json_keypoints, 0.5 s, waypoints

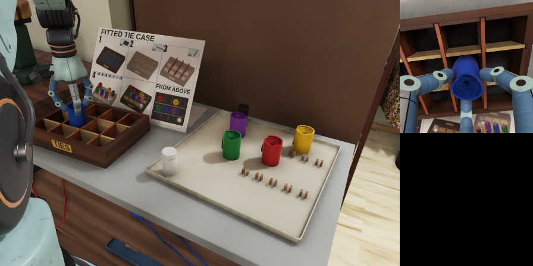R 431 413 97, -1 2 -100, 54 84 1, 43, tips 0 -29 146, 25 15 147, -26 15 146. Base. Camera -65 -249 488, 75 40 -53, 48 -88 1
{"arm": {"points": [431.7, 410.4, 217.1, 413.9, 386.7, 96.7, 447.3, 439.5, 97.6], "thumb": [0.0, -28.6, 146.2], "index": [25.4, 14.6, 146.7], "middle": [-25.9, 14.9, 146.0]}, "base": [0.0, 0.0, 0.000]}

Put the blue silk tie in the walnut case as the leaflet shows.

{"arm": {"points": [431.5, 410.4, 190.8, 414.3, 387.4, 70.4, 447.0, 438.9, 71.3], "thumb": [0.0, -28.4, 145.8], "index": [24.5, 14.3, 146.4], "middle": [-25.0, 14.4, 146.6]}, "base": [-0.1, -0.1, 0.000]}
